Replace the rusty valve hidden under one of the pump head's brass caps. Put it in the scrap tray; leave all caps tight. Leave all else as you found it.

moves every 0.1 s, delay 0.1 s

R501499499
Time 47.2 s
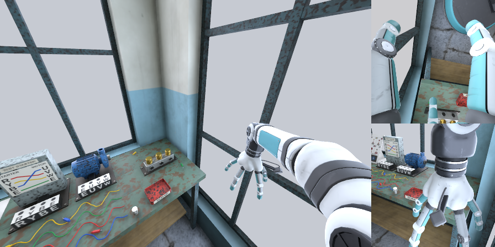C527 R570624353500600500400500507158t500410647i585472647m553573647r447573647l415472647e548538256 E504527

R501498499
R500493499e500493500
R500486500e500486500
R501480500e500481500
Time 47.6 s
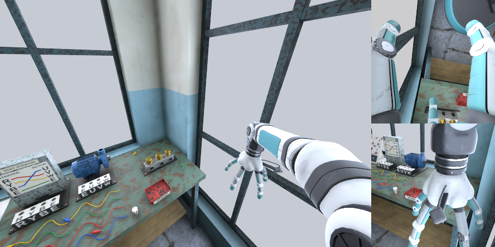C527 R570624353500600500400500507158t500410647i585472647m553573647r447573647l415472647e548539256 E504527

R501476499e500480499
R501473499e500479499
R500476499e500479500
R500479499e500479500
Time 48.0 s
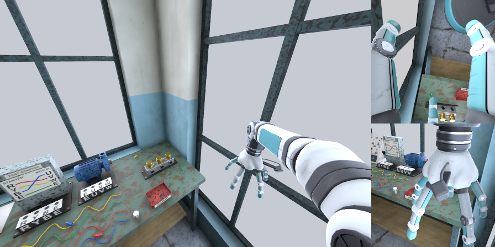C527 R570622353500600500400500507158t500410647i585472647m553573647r447573647l415472647e548539256 E504527

R501480499e500479500
R501479500e500479500
R501479500e500479500
R500479499e500479500
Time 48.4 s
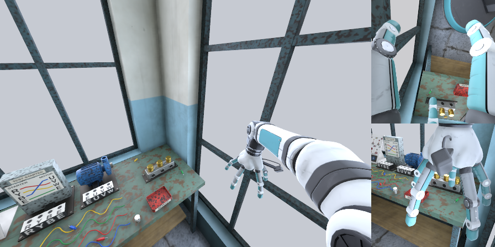C527 R570622353500600500400500507158t500410647i585472647m553573647r447573647l415472647e548539256 E504527

R501478499e500479500
R501478499e500479500
R501480499e500479500
R500480499e500479500
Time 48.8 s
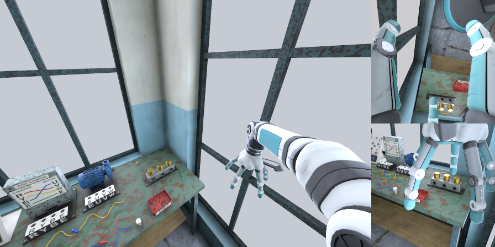C527 R570622353500600500400500507158t500410647i585472647m553573647r447573647l415472647e548539256 E504527

R501480500e500479501
R501485500e500479502
R501492499e500487501
hold
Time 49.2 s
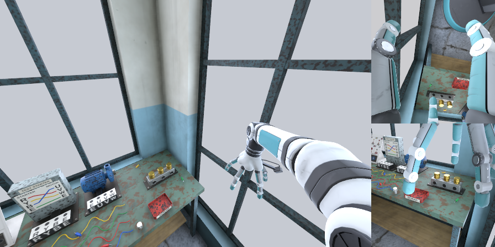C527 R570624353500600500400500507158t500410647i585472647m553573647r447573647l415472647e548539256 E504527

hold
hold
hold
hold
B503504500
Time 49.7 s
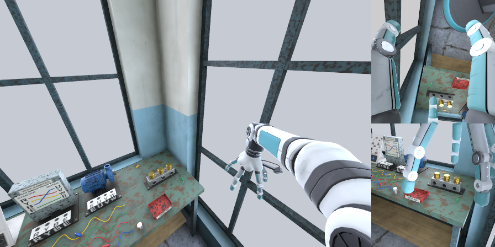C527 R570624353500600500400500507158t500410647i585472647m553573647r447573647l415472647e548538256 E504527

B510514500
B519528500
B526539500
B529544500
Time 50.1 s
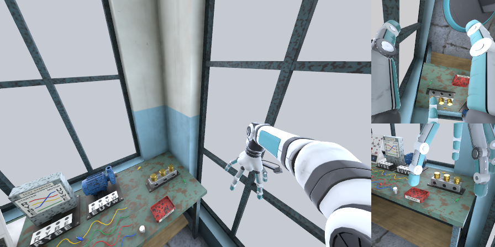C527 R569624353500600500400500507158t500410647i585472647m553573647r447573647l415472647e549538255 E504527

B528542500
B523534500
B515522500
hold
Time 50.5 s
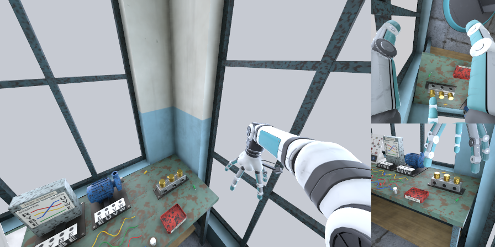C527 R570624352501600500400501507158t500410647i585472647m553573647r447573647l415472647e551538254 E504527

hold
hold
hold
hold
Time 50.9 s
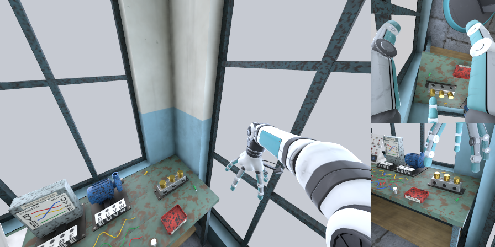C527 R570624353500600500400500507158t500410647i585472647m553573647r447573647l415472647e548538256 E504527

hold
hold
hold
E501503
E510521
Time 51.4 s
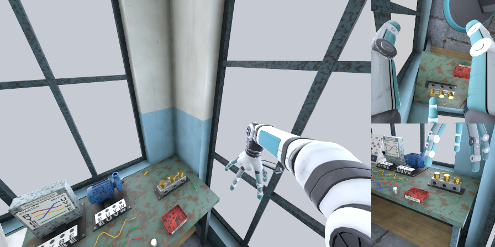C527 R570624353500600500400500507158t500410647i585472647m553573647r447573647l415472647e548538256 E504527

E523551
E537582
E545601
E545600
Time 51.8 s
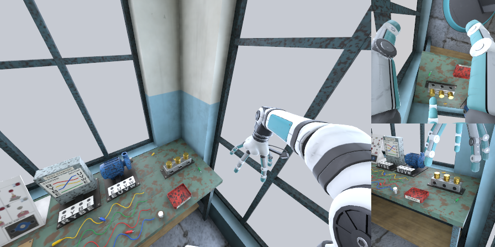C537 R579620348500600500401500514158t500410647i585472647m553573647r447573647l415472647e550534253 E508536

E535577
hold
hold
hold
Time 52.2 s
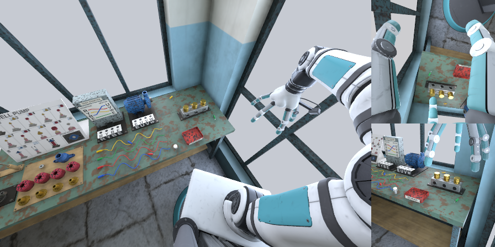C557 R598613338500600500405500530158t500410647i585472647m553573647r447573647l415472647e554527249 E517557

hold
hold
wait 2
R498501503500505500500t500503500i497501500m498498500r502498500l503501500
R495503507500512500500t500506500i494502500m496495500r504495500l506502500
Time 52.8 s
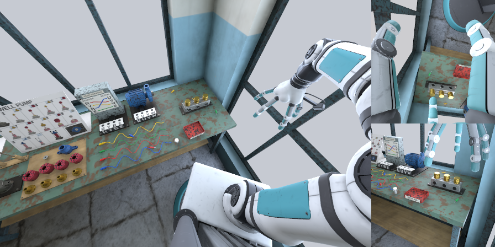C558 R599613337500600500405500531158t500410647i585472647m553573647r447573647l415472647e554527249 E518558

R491506514500521500500t500509500i491503500m495492500r505492500l509503500
R487507519501528500500t500510500i490503500m494492500r506492500l510503500
R485509522501532500500t500509500i490503500m494491500r506491500l510503500
R484509523500534500500t500507500i490503500m494491500r506491500l510503500
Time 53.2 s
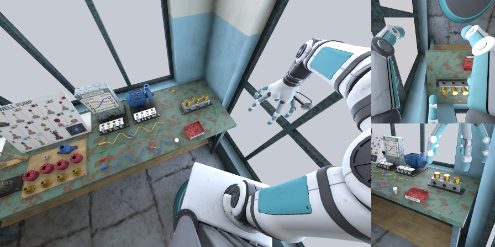C558 R595615343500600500418500557144t500420647i576475647m547565647r453565647l424475647e555527253 E518558

R483509524500535501500t500505500i490504500m494491500r506491500l510504500
R483510524501536501500t500505500i490504500m494491500r506491500l510504500
R484510524501536500500t500506500i490504500m493491500r507491500l510504500
R484509523500536500500t500508500i489503500m493491500r507491500l510503500
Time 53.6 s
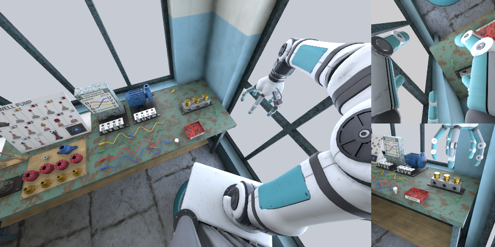C559 R588619354500600500457500590122t500428647i564479647m540554647r460554647l436479647e557528261 E518558

R484509523500536500500t500508500i489503500m493491500r507491500l511503500
R484510523501536500500t500509500i489503500m493491500r507491500l511503500
R484509524501535500500t500509500i489504500m493491500r507491500l511503500
R484509524501535501500t500509500i489504500m493491500r507491500l511504500
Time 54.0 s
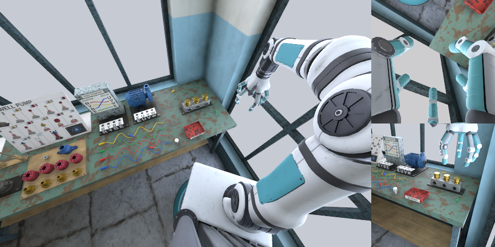C559 R581624364501600499509501600098t500438647i552483647m532544647r468544647l448483647e558530270 E518558

R484509523501536501500t500509500i489504500m493490500r507490500l511504500
R484509523501536500500t500509500i493502500m497495500r503495500l510504500
R484509523500536500500t500510500i494502500m497495500r503495500l506502500
R483510523500536500500t500511500i496501500m497497500r503497500l504501500
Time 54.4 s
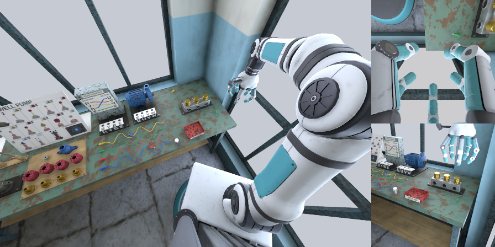C559 R573628375500600500558500582073t500449647i539487647m524533647r476533647l461487647e558533279 E518558

R484510523501535500500t500511500
R484509523501535500500t500508498i487504496m492489496r508489496l513504496
R484508523501536501500t500502500i499500500m500499500r500499500l501500500
R484509524501536501500t500503499i498501499m499498499r501498499l502500499
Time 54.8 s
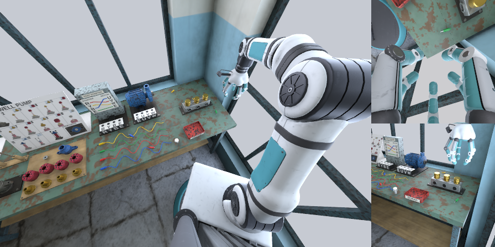C559 R566633386501600499591500541057t500462647i534489646m521529646r479529646l466489646e557538289 E518558

R484509524501536500500t500500501i505498501m503504501r497504501l494498501
R484509523501536500500
R484509523501535500500l497499501
R484509523500535500500
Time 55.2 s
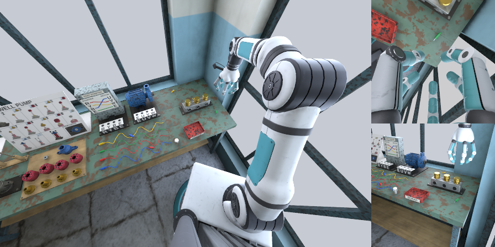C559 R559637396500600500599500489056t500463647i534489646m521529646r479529646l466489646e555544299 E518558

R483509523500536500500
R484510523501536500500
R484509523501536500500
R484509523501535500500
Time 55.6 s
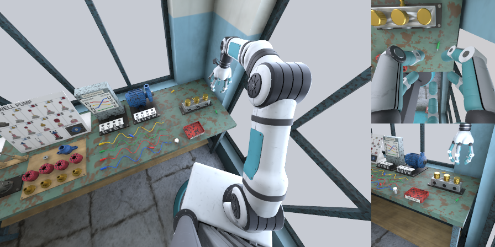C559 R552641407500600500580499440057t500462647i535488646m521529646r479529646l464488647e552552308 E518558

R485509522501534501500
R486508520501531501500
R490505515500524500500
R493503510500516500500
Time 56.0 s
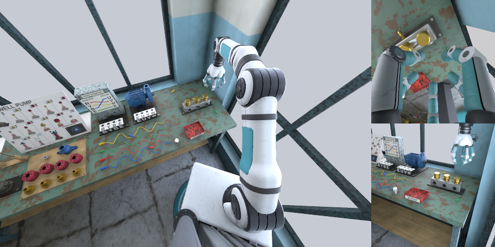C559 R545646417500600500542500409057t500462647i535488646m521529646r479529646l464488647e550562317 E518558

R497501504501508500500
hold
hold
hold
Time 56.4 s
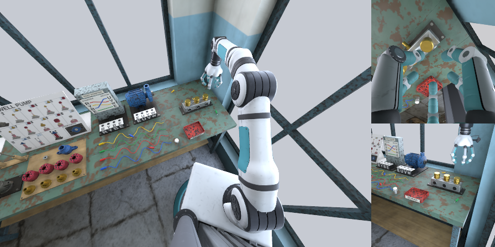C559 R543647420500600500528500404057t500462647i535488646m521529646r479529646l464488647e549565319 E518558

hold
R501498498
R501498497
hold
hold
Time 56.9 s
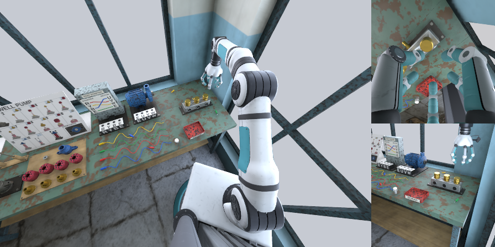C559 R543647420500600500528500404057t500462647i535488646m521529646r479529646l464488647e549565319 E518558

hold
R500504500t500501499l501501499
R498512501t500507498i493502498m496494498r504494498l508503497
R496522502500501500500t500502500i500500501m500500501r500500501l502501500
R494530503t500503499i496502499m497496499r503496499l504501499
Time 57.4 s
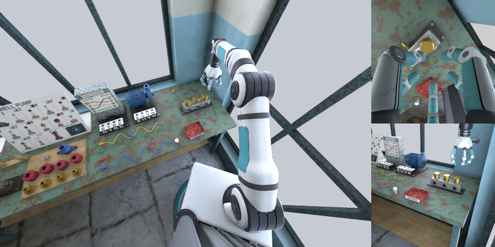C559 R543650420500600500528500404052t500466646i532489646m520527646r480527646l468490645e549566320 E518558

R494535504500501500500t500498501i502500501m501501501r499501501l498499501
R494537504
R496532503500501500500r499502501
R498525501
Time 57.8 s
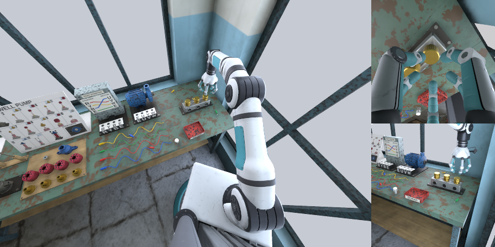C559 R540666422500600499527499404052t500465647i533490646m520527646r480527646l468489646e547573324 E518558

R499521500
R500521499t500502500i499500500m499499500r501499500l501500500
R500518499t500505500i495501500m497496500r503496500l504501500
R501514499t500509500i492502500m495493500r505493500l507502500
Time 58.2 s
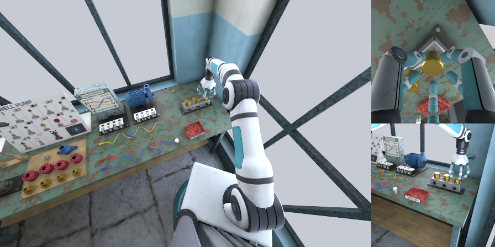C559 R539676423500600499526499403052t500466647i533489646m520527646r480528647l467489646e547579326 E518558

R501507499t500511500i490503500m494492500r506491500l510503500
Rt500505500i495502500m497496500r503495500l509503500
Rt500499499i495502500m499500500r500499499l499500500
Rt500514493i484505492m490486491r511485491l515505492
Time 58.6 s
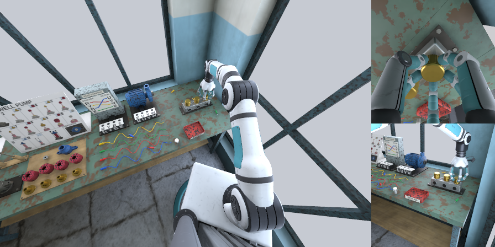C559 R539678423500600500526500403039t500472648i526491647m516522647r484523648l473491648e547580327 E518558

R501500498500498500500t500526486i470510480m480473480r520473479l530510480
R500499498500486500500t500530483i465512474m478470475r523469474l536512475
R500498498500472500500t500526485i469510479m481473479r520472478l532511479
R500498498500458500500t500528483i466509476m481470476r524470475l535514476
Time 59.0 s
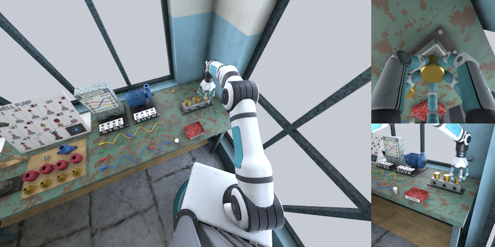C559 R539679423500600500539500408036t500474646i524494646m513521646r483520646l474490646e547580327 E518558

R500498498500449500500t500532479i462508471m480465470r529468468l539517469
R500498497500446500500l539518469
R500498497500446500500r527467469l539516470
R501497497500445500500t500532480m476467470l539514470
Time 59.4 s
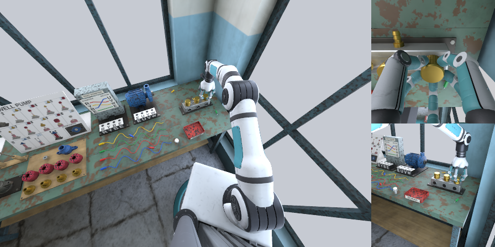C559 R539679423500600500590500456035t500474646i524492646m516520646r486521646l474492645e547580327 E518558

R501497497500445500500t500531480m475468471r523466470l538512471
R501498497500446500500t500528484i466510476m477472476r521469476l534511477
R501498497500446500500t500525486i469509479m480475479r519472479l531510480
R501498497500446500500t500523488i472507482m481477482r517475482l528509483
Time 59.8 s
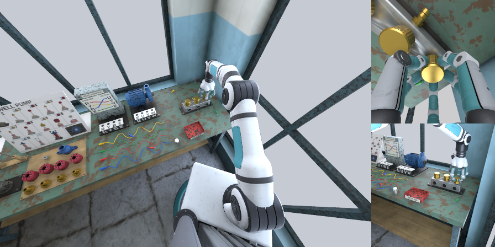C559 R539679423500600501594500533035t500474646i524492646m516520646r486521646l475492646e547580327 E518558

R501498497500446500500t500521489i473506484m482478484r516476484l526509485
R501498497500446500500t500520490i474506485m483479485r515477485l525508486
R502498497500446499500l524508486
R502498498500446499500t500519491i475506486m484480486r514478486l524507487
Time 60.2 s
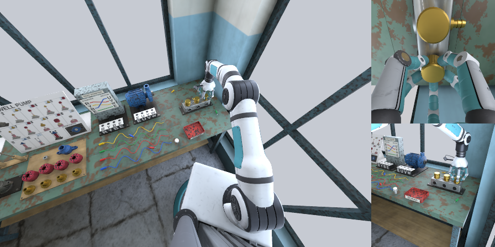C559 R539679423500600501543500590036t500474646i525492646m516521646r486522646l475492646e547580327 E518558

R502498498499446500500i476505486l523507487
R502498498499446500500i476505487m484481487r513478487l523507488
R502498498500446500500t500518491i477505487m485481487r513479487l522507488
R502498498500446500500t500518492i478505488m485482488r513480488l521507489
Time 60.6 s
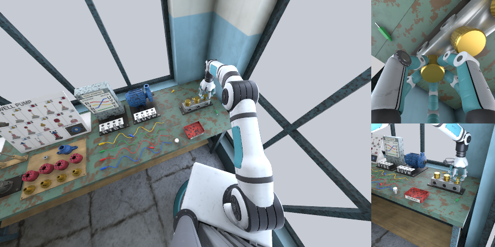C559 R539679423500600500466500594036t500474646i525492646m515521646r485522646l474492646e547580327 E518558

R502498498500446500500t500517492i479504489m486482489r513480488
R502498498500446500500
R502498498500446500500m487483489r512481488l520506489
R502498498501446500500t500516493i480503490m487484490r511482489l519506490
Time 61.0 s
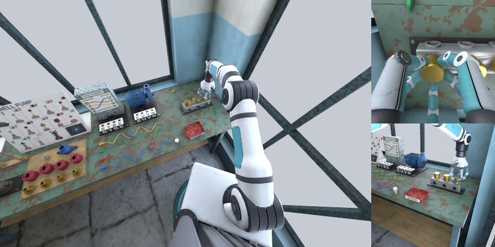C559 R539678423500600500409500542036t500474647i524492646m515521646r485522647l474492646e547580327 E518558

R502498498501446500500t500515493i481503491r511482490
R502498499500446499500m488484490
R502498499500445499500i482503491l519506491
R502498499500445500500r512483490
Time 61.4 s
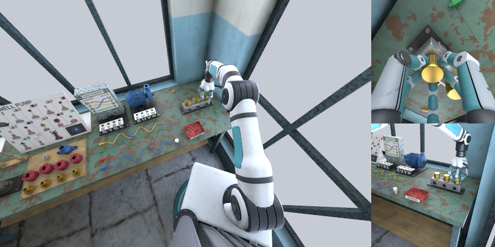C559 R539678423500600500406500465037t500473647i524492646m515521646r484522647l474491646e547580327 E518558

R501498499500446500500
R501498499500447500500
R501498499501452500500
R501498499501460500500t500513494i484502492m490486492r511485491l517506492
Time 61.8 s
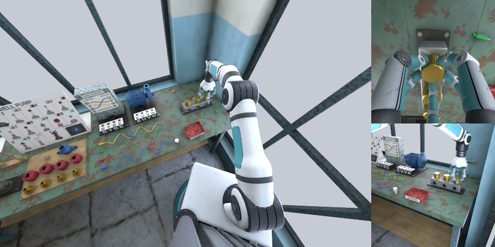C559 R539678423500600500459500409037t500473647i524492646m515521646r484522647l474491646e547580327 E518558

R501498498500474500500t500506498i492501497m495494497r505493497l508503497
R501498498500488500500t500499500i500500501m500500501r500500501l501500500
Ri501500500m500501500r500501500l499500500
R500498499500501500500m501501500r500501500
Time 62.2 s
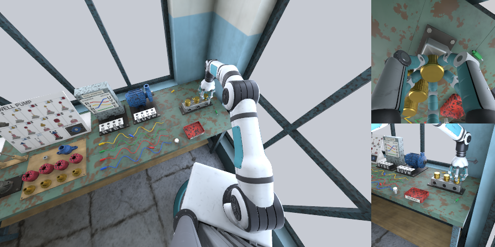C559 R539678423500600500490500401039t500471647i526492647m515522647r483522648l472490647e547580327 E518558

R500499499500511500500t500500499i501500499r500501499l500500499
R500499499500525500500t500499499i501499499m501501499r499501499l499500499
R501499498500538500500t500495499i505498499m503505499r496504499l495498499
R501499498500547500500t500493500i507498500m504506500r496505500l493498500
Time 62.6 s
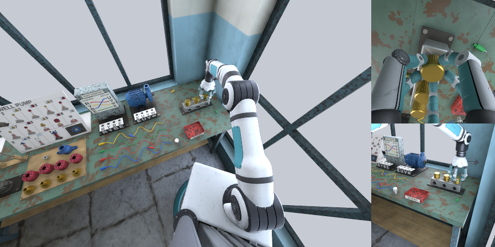C559 R539678423500600500466500406042t500470646i527491646m517523646r483524647l471490646e547580327 E518558

R501498499500552500500t500495500l495499500
R500498499500553500500r499502500l499500500
R500499499500553500500m501501500l501500500
R500499499500553500500
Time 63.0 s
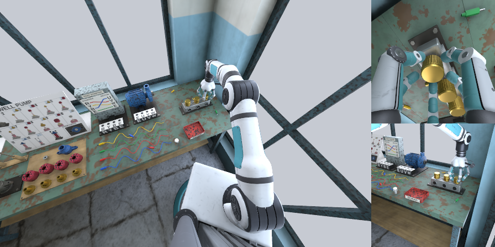C559 R539678423500600500410500456054t500465646i533489646m520528646r479528647l466489646e547580327 E518558

R501499499500553500500
R501499499500553500500
R501499498500553500500
R500499498500553500500
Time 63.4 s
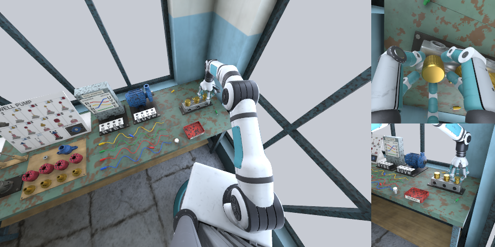C559 R539678423500600500405500532054t500465646i534489646m520528646r479528647l467489646e547580327 E518558

R500499499500553500500
R500499499500553500500
R501499499500553500500
R501498499500553500500
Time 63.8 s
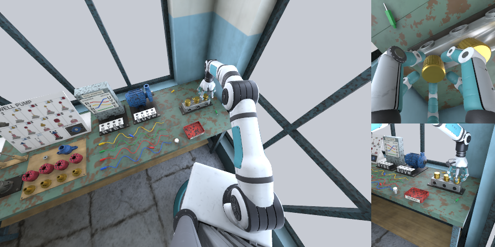C559 R539678423500600500456500590054t500465646i534489646m520528646r479528647l467489646e547580327 E518558

R501498499500553500500
R500499498501553500500
R500499498501553500500
R500499499500553500500
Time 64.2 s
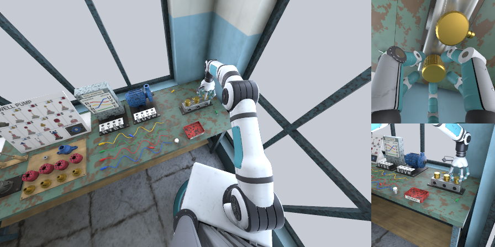C559 R539678423500600500532500595054t500465646i534489646m520528646r479528647l467489646e547580327 E518558

R501499499500553501500
R501499499500553501500
R501498499500553500500
R500499498500553500500
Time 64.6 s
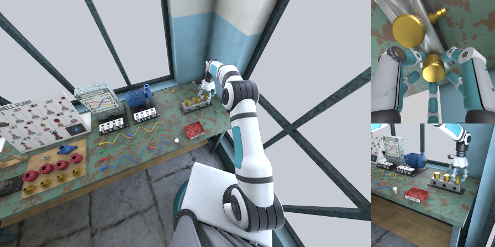C559 R539678423500600500590500544054t500465646i534489646m520528646r479528647l467489646e547580327 E518558

R500499498500553500500l499500500
R501499499500548500500t500503500i497501500m498497500r502497500l503501500
R501499499500540500500t500507500i494502500m498496500r503496500l506502500
R501499499501527500500t500509500i491503500m498496500l509503500
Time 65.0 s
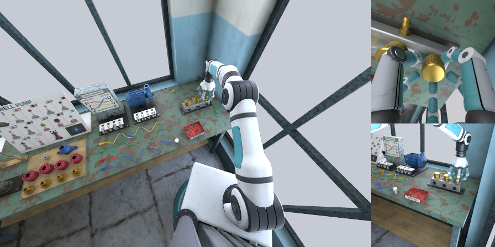C559 R539678423500600500596500473051t500466646i533490646m520527646r480527647l468489646e547580327 E518558

R500498499501512500500t500504500i496501500m497496500r503496500l504502500
R500498498500503500500t500499500i496501500m497496500r503496500l504502500
Rt500499500i500499500l499500500
R501499499t500508497i489503496m494492496r506492496l510503496
